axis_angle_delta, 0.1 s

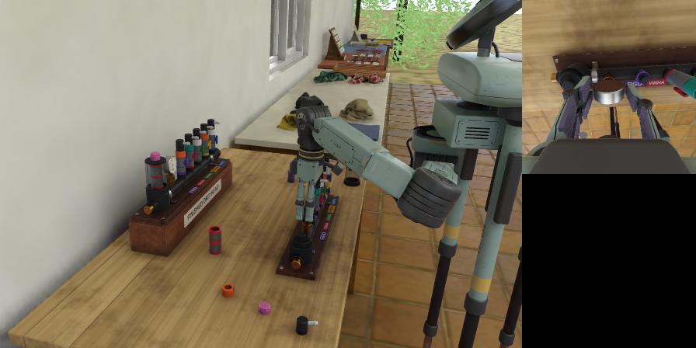R 553 72 927, 0 0 -100, -22 -98 0, 56. Base. Camera 559 1189 1459, 10 -93 -36, -99 -12 2

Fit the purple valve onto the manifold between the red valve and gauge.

position: -0.1 0.0 0.3; rotation: -0.72 0.66 -0.21 0.1; gripper: 6.0
base: 0.0 0.0 0.0
